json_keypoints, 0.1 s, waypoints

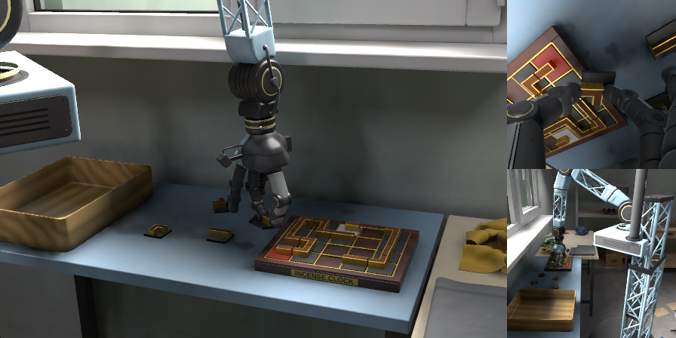R 596 101 83, 4 -4 -100, 0 100 -4, 26, tips 0 -25 175, 30 95 176, 0 24 178, -30 98 176. Camera -61 -992 624, 47 82 -33, 86 -51 -3
{"arm": {"points": [590.5, 105.8, 203.2, 595.6, 77.9, 84.4, 595.9, 123.4, 82.4], "thumb": [0.0, -24.7, 175.4], "index": [30.3, 95.3, 176.2], "middle": [0.0, 24.1, 177.8], "ring": [-30.3, 97.6, 175.6]}}

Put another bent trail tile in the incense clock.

{"arm": {"points": [633.9, 35.8, 199.0, 636.6, 11.5, 80.5, 653.8, 37.5, 79.7], "thumb": [0.0, -16.4, 172.4], "index": [30.3, 94.9, 176.4], "middle": [0.0, 9.2, 172.8], "ring": [-30.3, 97.9, 175.5]}}
